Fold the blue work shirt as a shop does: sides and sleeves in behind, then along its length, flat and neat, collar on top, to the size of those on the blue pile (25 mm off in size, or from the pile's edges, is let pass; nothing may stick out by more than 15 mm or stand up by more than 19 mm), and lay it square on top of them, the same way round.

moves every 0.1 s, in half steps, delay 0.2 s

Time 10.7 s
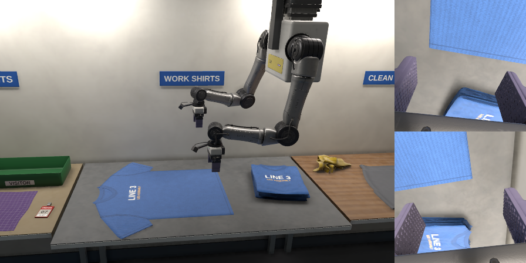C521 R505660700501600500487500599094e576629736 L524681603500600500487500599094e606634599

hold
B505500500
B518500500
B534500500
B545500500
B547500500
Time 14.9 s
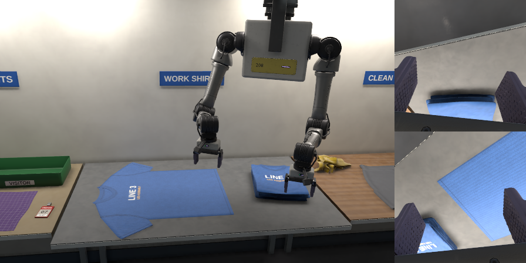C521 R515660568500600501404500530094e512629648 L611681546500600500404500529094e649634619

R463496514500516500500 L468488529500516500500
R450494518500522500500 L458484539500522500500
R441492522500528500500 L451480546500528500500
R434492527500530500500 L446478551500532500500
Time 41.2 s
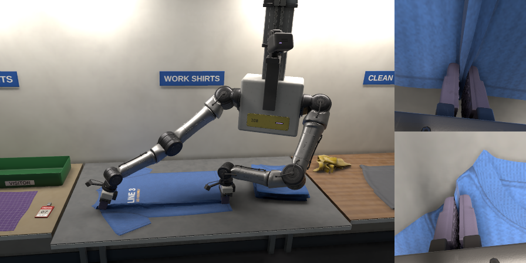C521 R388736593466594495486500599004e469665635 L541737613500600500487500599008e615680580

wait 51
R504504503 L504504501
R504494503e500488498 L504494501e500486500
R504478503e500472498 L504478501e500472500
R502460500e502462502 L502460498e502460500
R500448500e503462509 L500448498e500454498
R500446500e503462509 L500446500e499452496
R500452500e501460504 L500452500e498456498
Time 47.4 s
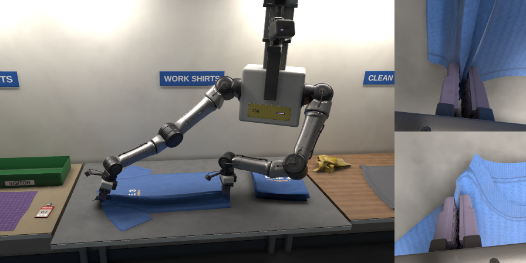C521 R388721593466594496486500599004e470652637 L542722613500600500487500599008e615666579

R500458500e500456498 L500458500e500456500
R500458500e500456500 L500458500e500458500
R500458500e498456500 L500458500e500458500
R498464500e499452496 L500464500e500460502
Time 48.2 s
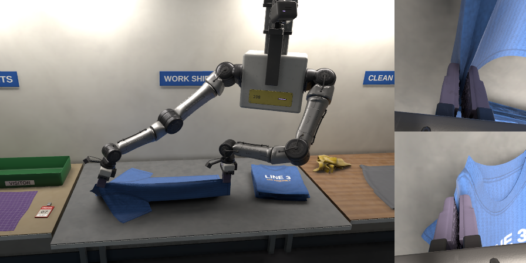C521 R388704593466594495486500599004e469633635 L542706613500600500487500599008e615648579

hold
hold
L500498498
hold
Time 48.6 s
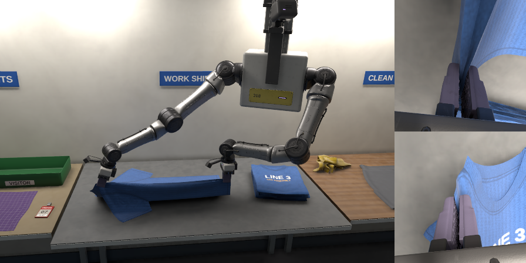C521 R388704593466594495486500599004e470633635 L542706613500600500487500599008e615648580

hold
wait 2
R501494496 L500496498
R503490494 L503490496
R506484491 L505482493
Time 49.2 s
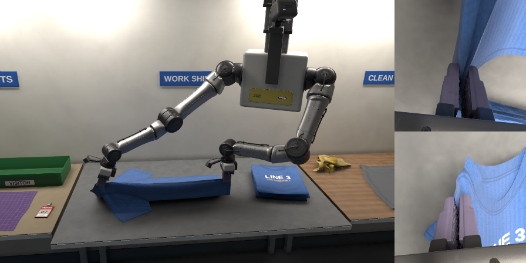C521 R388704593466594495486500599004e470633635 L542705613500600500487500599008e616647579

R508478489 L508476489
R509468483 L509468483
R509460481 L510460479
R512452476 L512452476
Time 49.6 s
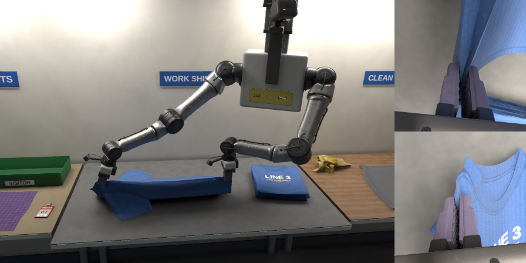C521 R390700591466594496486500599004e471635637 L543701611500600500487500599008e617647578

R515448474 L515448474
R515444472 L517444473
R515440470 L517442471
R515440470 L517440471
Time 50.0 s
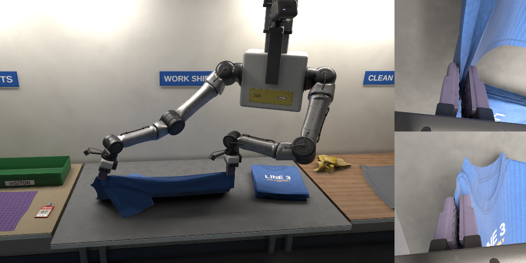C521 R393688586466594496486500599004e472637638 L546690605500600500487500599008e620642571

R517440471 L517440471
R517440471 L517440473
R515440470 L517440471e512470468
R515440470 L517440471e512468468
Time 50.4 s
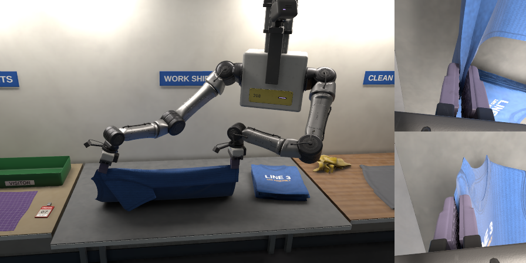C521 R396677580466594495486500599004e472637637 L550678600500600500487500599008e623639566

R518440469 L517438471e511454461
R517440471500502500500 L517440471e510442457
R515440470 L515440470e506432454
R515440470 L517440471e510432457
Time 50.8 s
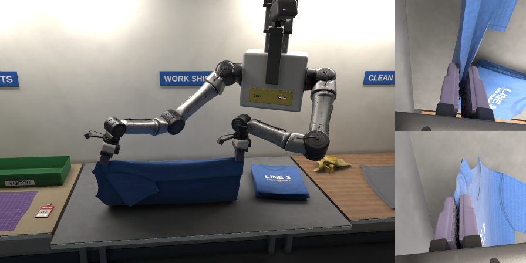C521 R400663573466594496487500599004e472634633 L554664593500600500487500599008e626628556

R515440470 L517440473e513440464
R517440473 L517440471e515434464
R517440473 L517440471e516434466
R515440470 L517440471e519446475
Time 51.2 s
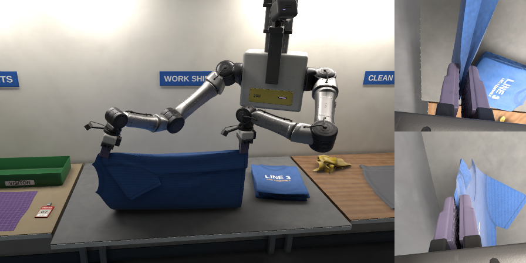C521 R404650567466594496487500599004e471630627 L557651587500600500487500599008e629614548

R515440470 L517440471e520456481
R515440470 L517440471e520438477
R517442471 L517440471e520430477
R517440471 L517438471
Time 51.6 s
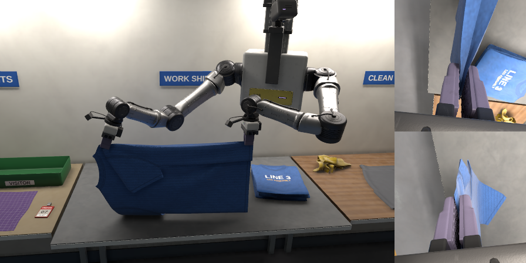C521 R407637561466594496487500599004e471625621 L561638581500600500487500599008e633602543

R515440470 L517440473
R515440470 L517442473e524454488
R517440473 L517440471e524432488
R517442473 L517442471e526436490
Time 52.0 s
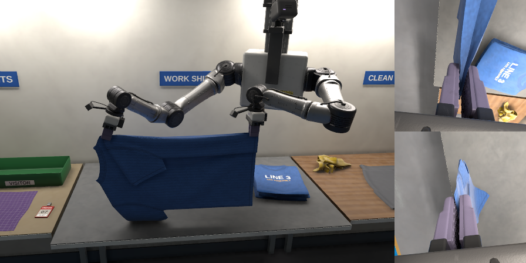C521 R410626555466594496487500599004e471619616 L564627575500600500487500599008e636594540

R515444472 L517444473500498500500e528452493
R512450476500500502500 L514452476
R512458480 L512458480
R509464483 L509464483
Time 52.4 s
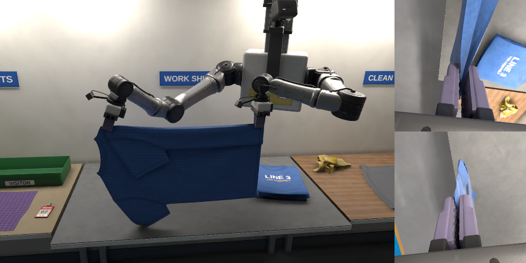C521 R414613549466594496487500599004e472610608 L568614569500600500487500599008e643580538

R506472487 L508472487e512464500
R506480491 L506480491e512462500
R503488492 L503488494e506472501
R501496496 L503494496e504488501
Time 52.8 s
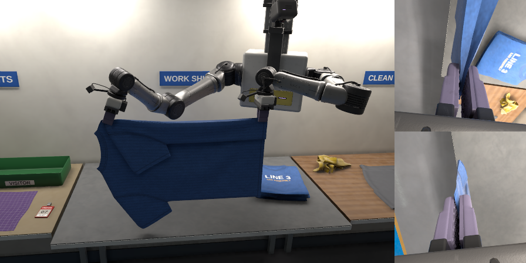C521 R416607546466594496487500599004e473605605 L570608566500600500487500599008e646574538

R500498500 Le504492501
hold
hold
hold
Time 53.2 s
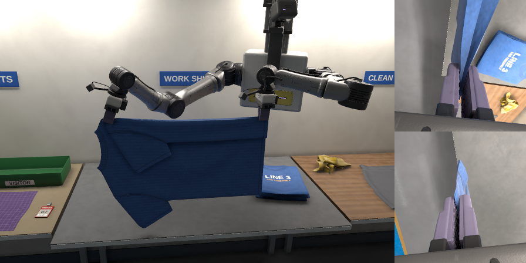C521 R416606546466594496487500599004e473605605 L570607566500600500487500599008e647572538

hold
hold
hold
hold
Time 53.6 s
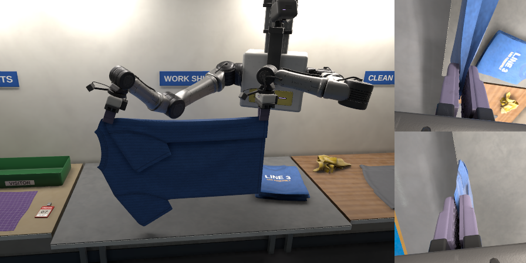C521 R416606546466594496487500599004e473605605 L570607566500600500487500599008e647572538

hold
hold
hold
hold
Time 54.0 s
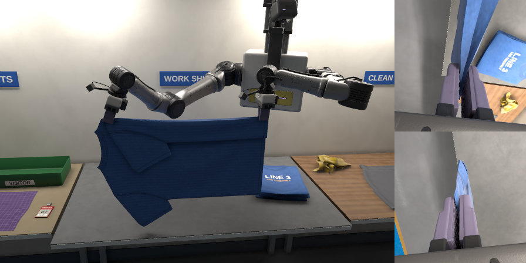C521 R416606546466594496487500599004e473605605 L570607566500600500487500599008e647572538

hold
hold
hold
hold
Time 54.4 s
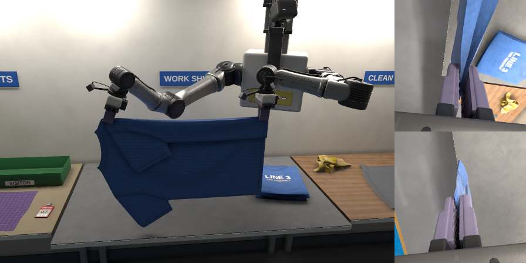C521 R416606546466594496487500599004e473605605 L570607566500600500487500599008e647572538

hold
hold
hold
hold
hold
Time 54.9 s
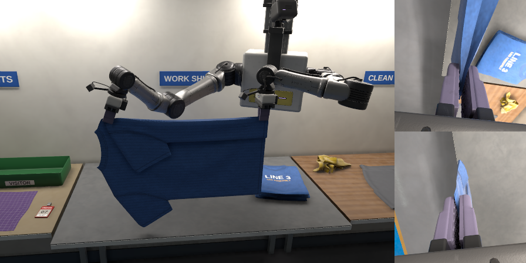C521 R416606546466594496487500599004e473605605 L570607566500600500487500599008e647572538

hold
R501502496 L501502496
R501504492 L501506492
R502508486 L504510487
R505512483 L505512485
